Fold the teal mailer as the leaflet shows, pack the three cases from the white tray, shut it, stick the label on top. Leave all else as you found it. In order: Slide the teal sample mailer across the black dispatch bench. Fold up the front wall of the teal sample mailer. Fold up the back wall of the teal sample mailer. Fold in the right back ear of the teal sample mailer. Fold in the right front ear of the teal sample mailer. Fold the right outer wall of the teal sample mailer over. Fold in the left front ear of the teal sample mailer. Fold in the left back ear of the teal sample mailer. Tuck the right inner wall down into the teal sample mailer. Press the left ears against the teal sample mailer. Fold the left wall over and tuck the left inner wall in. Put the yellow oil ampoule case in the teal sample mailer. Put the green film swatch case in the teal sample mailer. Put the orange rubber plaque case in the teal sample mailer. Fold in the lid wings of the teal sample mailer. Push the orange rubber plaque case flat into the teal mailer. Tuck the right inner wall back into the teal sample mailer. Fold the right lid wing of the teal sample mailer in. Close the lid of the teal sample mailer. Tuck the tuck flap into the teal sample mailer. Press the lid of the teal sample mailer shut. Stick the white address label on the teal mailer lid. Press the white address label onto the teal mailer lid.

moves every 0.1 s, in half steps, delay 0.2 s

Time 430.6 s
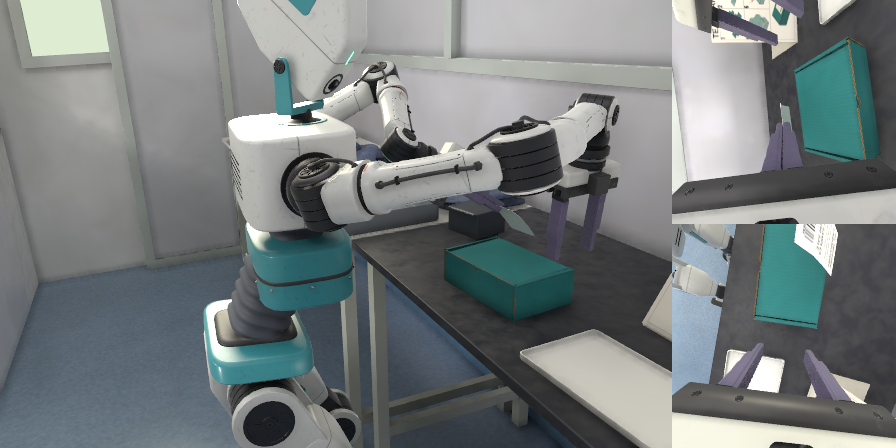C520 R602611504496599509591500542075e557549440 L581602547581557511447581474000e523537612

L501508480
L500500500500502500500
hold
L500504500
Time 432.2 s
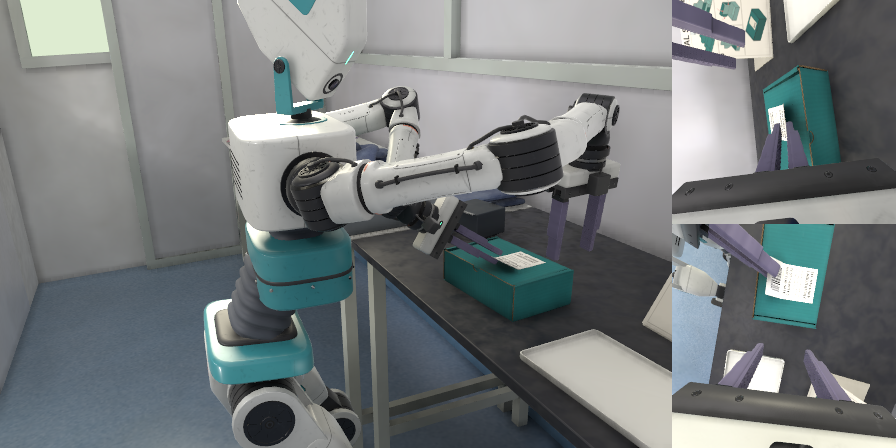C520 R602611504495599510591500542075e557549440 L576624534583555510448582475013e532550592

R492506518 L453468500
R482514539 L459472511500500500518
R470524564 L471480526
R461530585e517500547 L478490534500500500517
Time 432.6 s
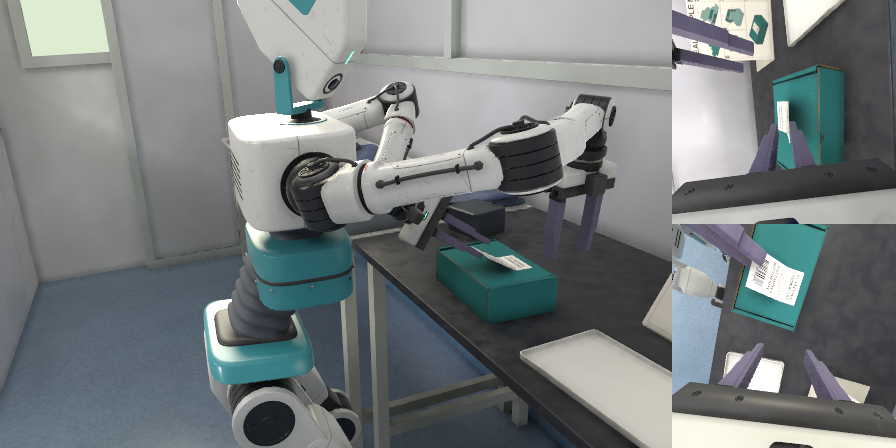C520 R600612506495599510591500542075e557549440 L568618534583555510448582475031e531547592

R457532592e518500555 L482492539
R458534590e518502560 L483492536503498501504
R462544582 L488494526
R466552570 L494498513500500500500
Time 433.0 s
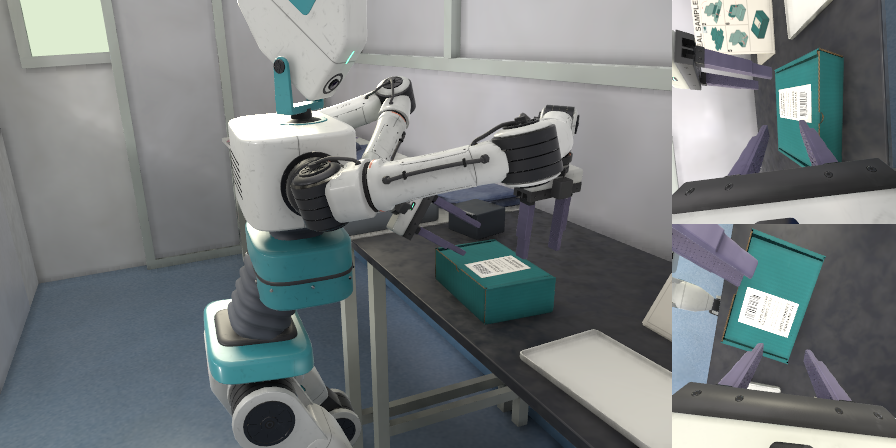C520 R592619525496599509591500542075e561549450 L563615542583555510448582475060e530545598

R479548542 L498500505
R495536515
R500518500
hold
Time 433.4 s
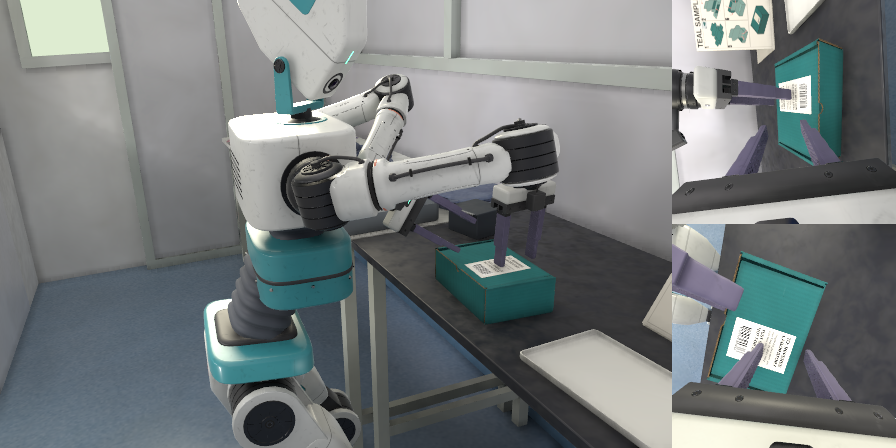C520 R586629537495599509591500542075e564552461 L561615545583555510448582475060e529544601

hold
hold
R502498499
R502484499502498499473
R502482499
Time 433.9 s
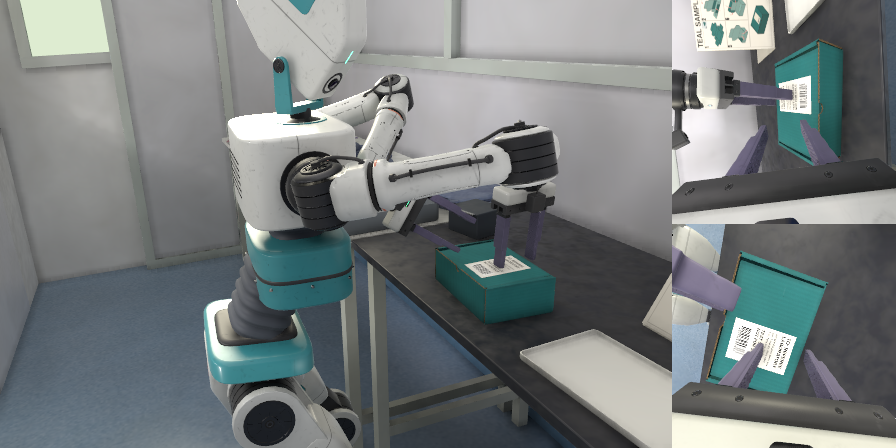C520 R586629537495599509591501542075e564553461 L561615544583555510448582475060e529544600

R499490498
hold
hold
hold
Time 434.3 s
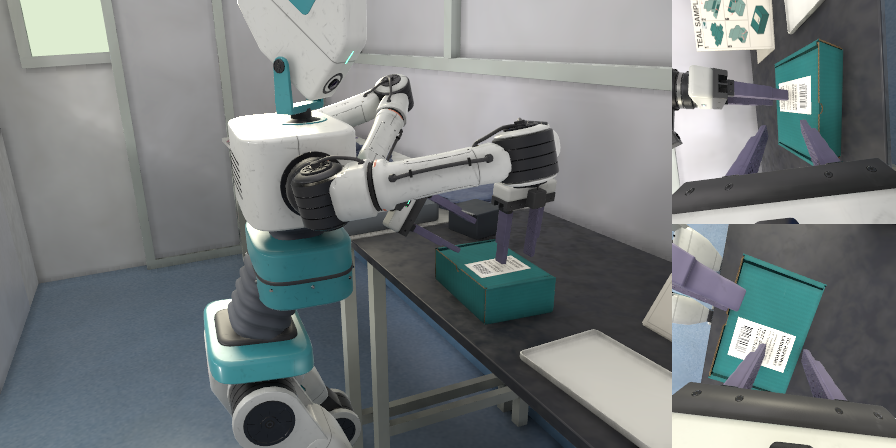C520 R586626537495599510590500543056e563552460 L561615544583555510448582475060e529544600

R500500500498500501472
hold
hold
hold
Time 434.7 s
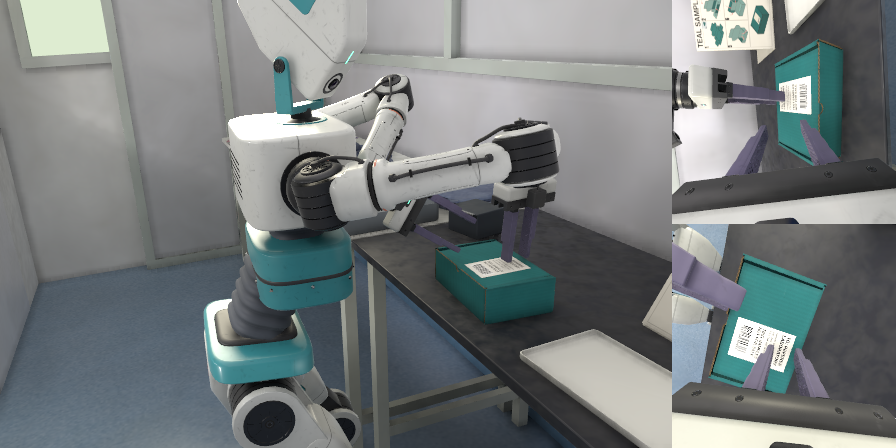C520 R586626537495599509590500543027e564552460 L561615544583555510448582475060e529544600

R500502500
R500514500
R500528500
R500522500
R500516500500500500500
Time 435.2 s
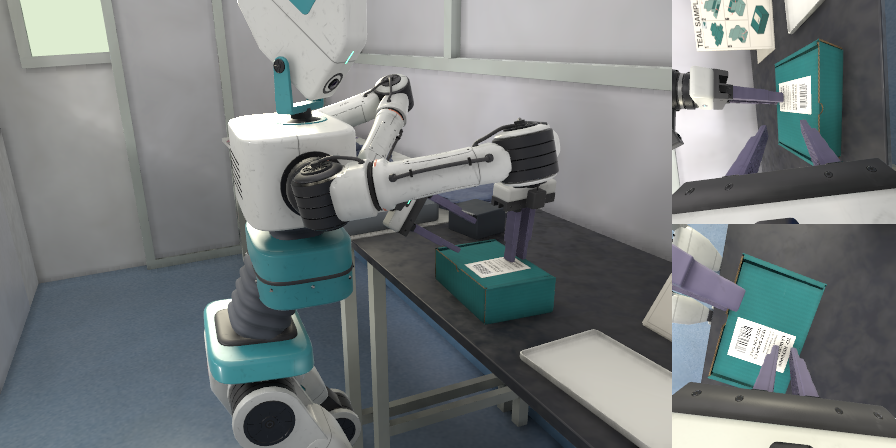C520 R586627537495599509590501543020e564553461 L561615544583555510448582475060e529544600

hold
hold
hold
R501480497 L503486501
R504446492501500502524 L503472501
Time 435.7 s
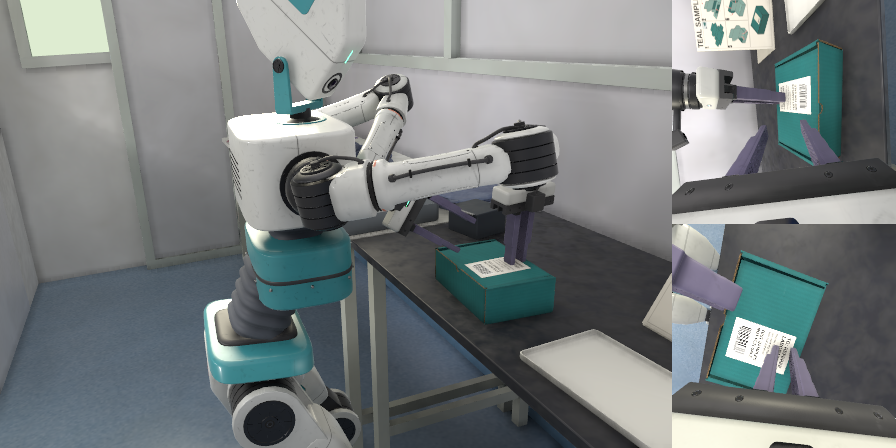C520 R586628537496599509590500543020e564553461 L561615544583555510448582475060e529544600

R515432471 L500464500
R525444446500500500540e486472462 L499464498
R533454433500500500540 L500468500
R533454433500500500540 L501466502
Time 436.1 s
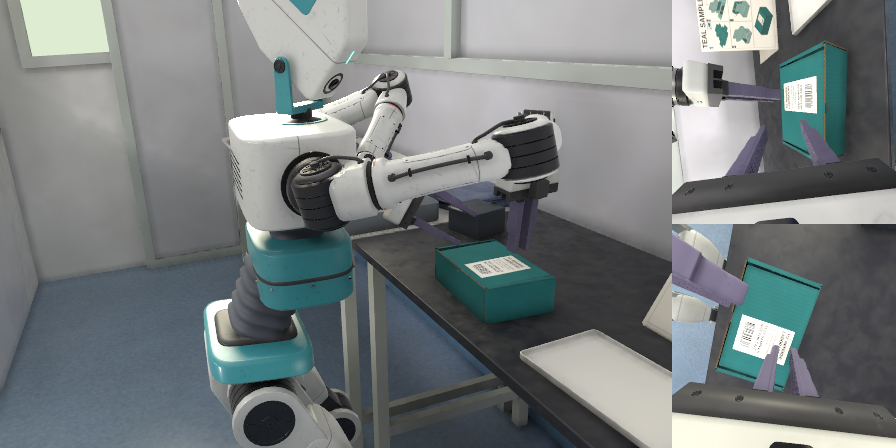C520 R587621536495599509590500543020e563550458 L561611545583555510448582475060e528541602

R531454433498500501530 L500466500
R530460438498500501500 L500468500
R520476461 L502480499
R506492487
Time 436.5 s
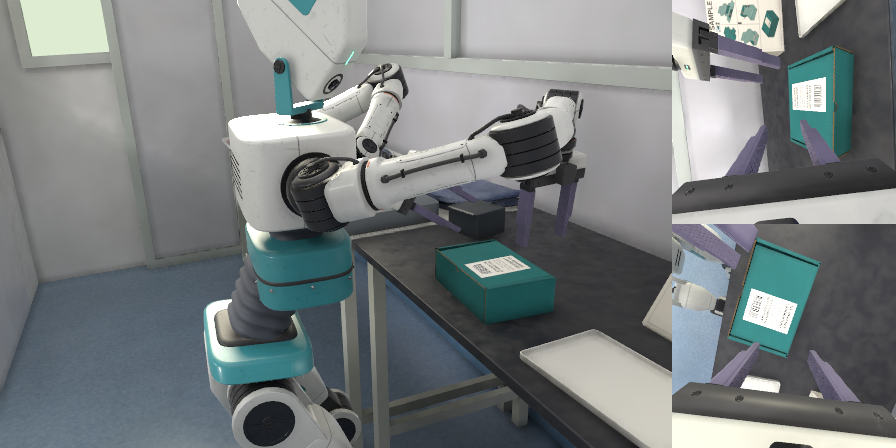C520 R595609519496599510590500543090e559546448 L561602544583555510448582476060e526537605

hold
hold
hold
hold
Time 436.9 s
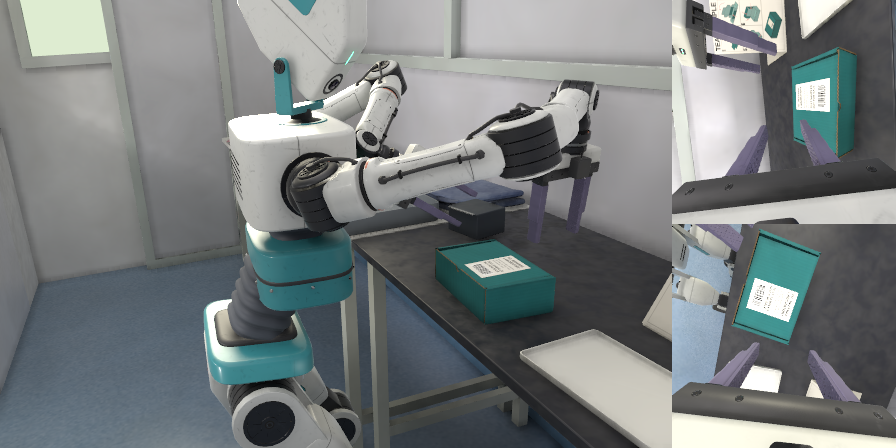C520 R597606514495599509590500543090e558545446 L561600544583555510448582475060e525536605

R499500498
R497500499 L500502500
hold
hold
hold
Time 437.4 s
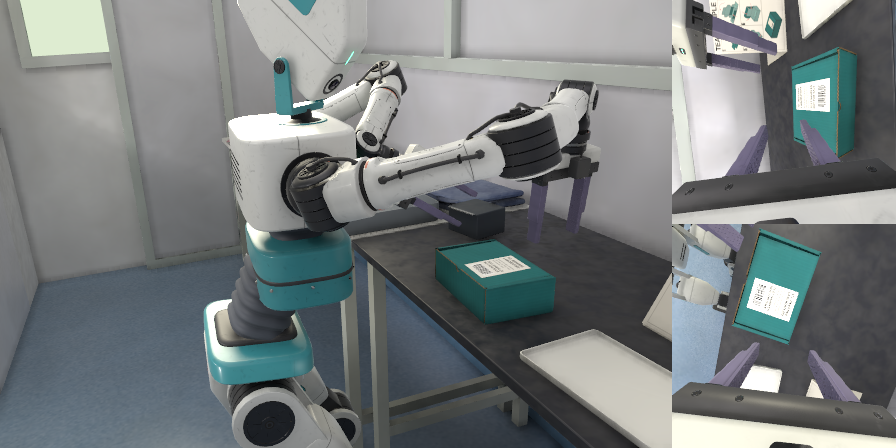C520 R597606514495599509590500543090e558545446 L561600544583555510448582475060e525536605

R467520514500508500475 L512480532
R436538530500514500460 L525458563
R424544536500516500460 L528450575e446478597
R423544535500516500460 L527454573e441482590
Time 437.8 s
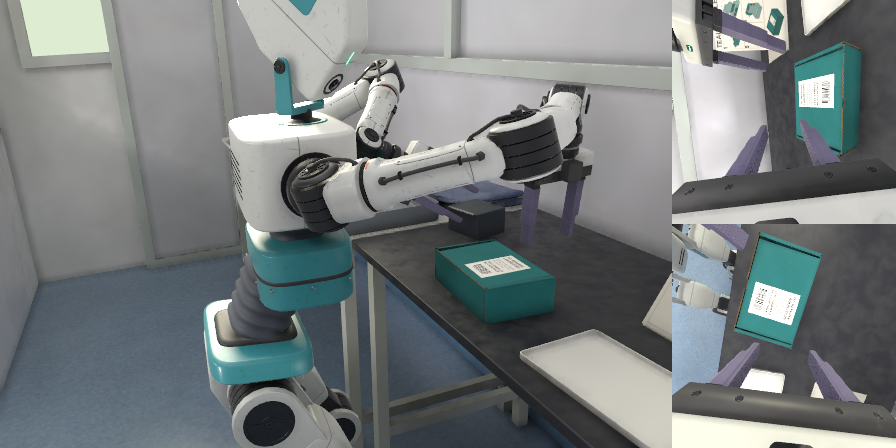C520 R592609516496599509592500539090e558546445 L563597549583555510448582476060e524535608

R425546534501516502460 L527456569
R432548540501514502460 L525460561
R448550545501508502470 L516476537
R465550543e513508536
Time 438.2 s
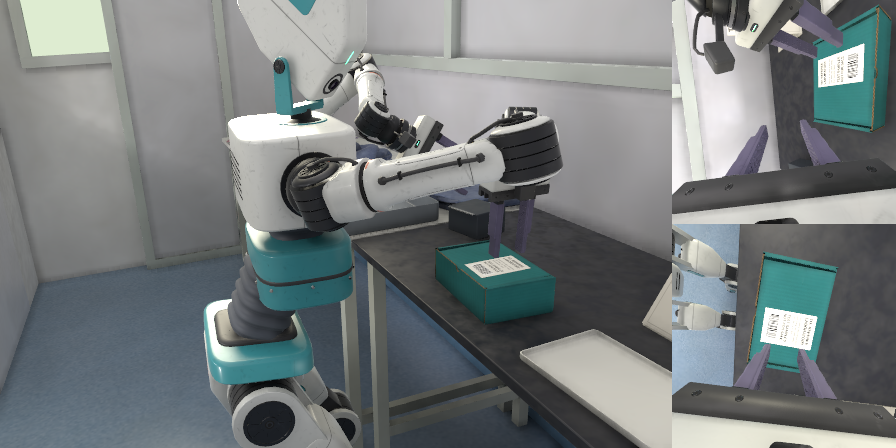C520 R578617523497600510596500529050e558547445 L569588563583555510448582476060e511532629

R482544526
R495532508
R500516500
hold
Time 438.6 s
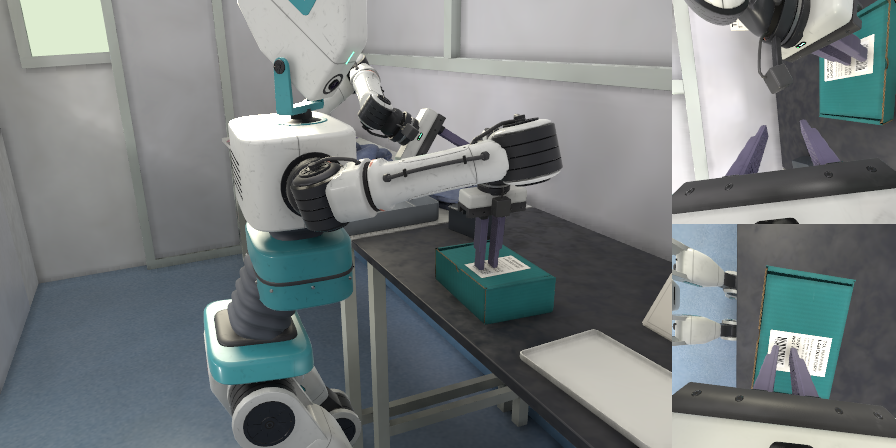C520 R569629531497599510597500526020e561549451 L571585567583555510448582475060e507532634

hold
hold
hold
R503472497500500500503
R509436488501500502525
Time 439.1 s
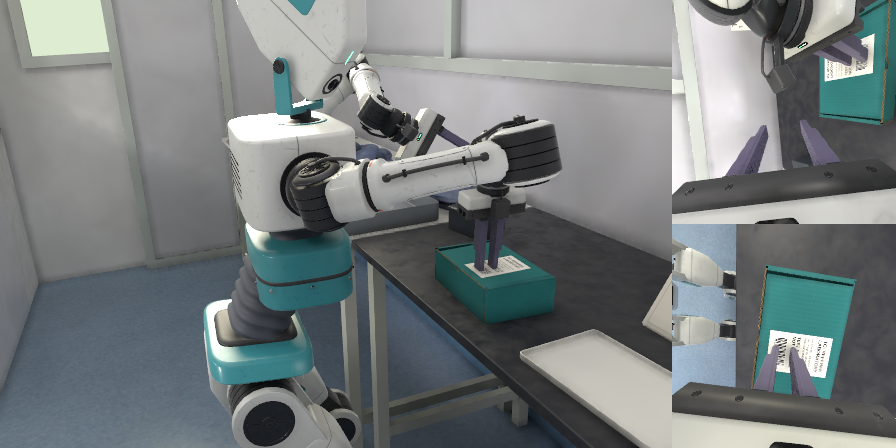C520 R569629531498599510597500526020e561549451 L571585567583555510448582475060e507532634

R521426465
R531440440500500500540
R540448430500500500539
R540450430498500501540
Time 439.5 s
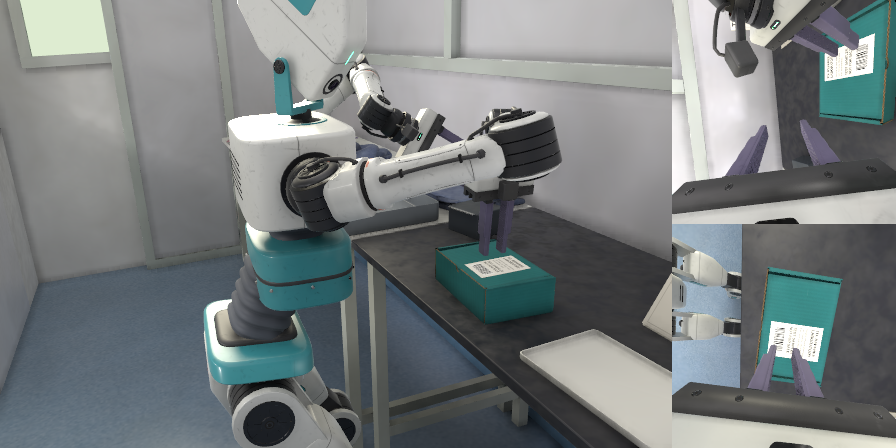C520 R572617526497599510597500525040e559546447 L571585567583555510448582475060e507532634

R540450430e476488458
R537454433e475486462
R523472459500500500500e485494478
R508490486
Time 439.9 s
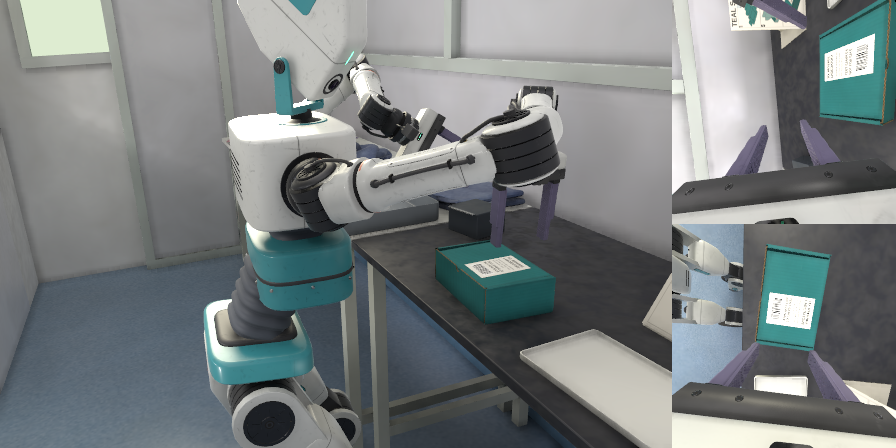C520 R581606511497599510597500525090e554544436 L571585567583555510448582475060e507532634

hold
hold
hold
hold
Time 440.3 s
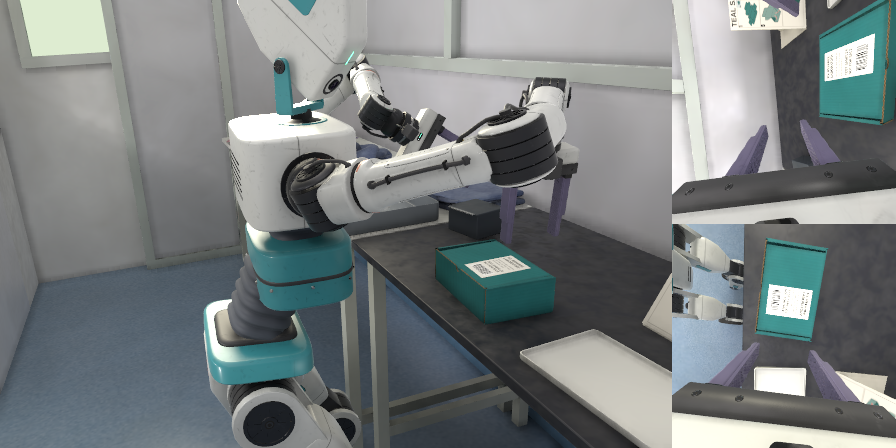C520 R583603507497599510597500526090e552544433 L571585567583555510448582475060e507532634

hold
hold
hold
hold
